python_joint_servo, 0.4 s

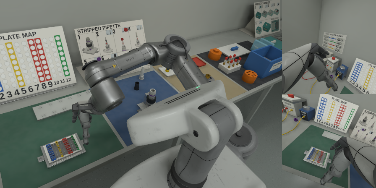R joints 96 33 -67 118 -110 87 -66, 440 100 154, -12 29 -95, 99 -3 -14, 74, tips 9 -10 133, 16 112 134, 7 47 80, -11 43 71. L joints -12 104 58 133 -116 89 -62, 476 393 390, 77 -14 -62, -40 -86 -31, 104, tips 9 10 133, 25 -112 135, 6 -113 135, -11 -113 131. Torso joints 594. Base. Camera -60 221 765, 61 -45 -65, -51 -85 11
right.servo_j([1.681, 0.570, -1.173, 2.051, -1.919, 1.518, -1.153])
right.gripper.move(0.074)
right.move_thumb(0.009, -0.010, 0.133)
right.move_index(0.016, 0.112, 0.134)
right.move_middle(0.007, 0.047, 0.080)
right.move_ring(-0.011, 0.043, 0.071)
left.servo_j([-0.218, 1.823, 1.015, 2.320, -2.032, 1.550, -1.083])
left.gripper.move(0.104)
left.move_thumb(0.009, 0.010, 0.133)
left.move_index(0.025, -0.112, 0.135)
left.move_middle(0.006, -0.113, 0.135)
left.move_ring(-0.011, -0.113, 0.131)
torso.move(0.594)
base.move(0.000, 0.000, 0.000)

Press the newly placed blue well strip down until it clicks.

right.servo_j([1.665, 0.623, -1.170, 2.088, -1.908, 1.512, -1.172])
